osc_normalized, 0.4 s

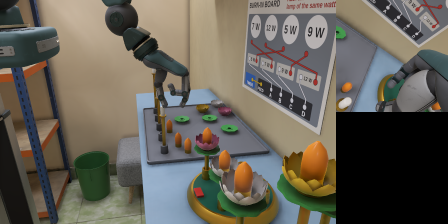R 470 -117 978, 0 -3 -100, 96 -27 0, 17, tips 15 25 124, 15 69 126, 7 43 73. Base. Camera 371 -736 1193, 12 92 -36, 99 -15 -3

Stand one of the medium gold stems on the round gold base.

[-0.124, 0.264, -0.015, 0.036, -0.008, 0.096, 0.66, 0.000, 0.000, 0.000, 0.000, 0.000, 0.000, 0.000, 0.000, 0.000, 0.000, 0.000, 0.000]
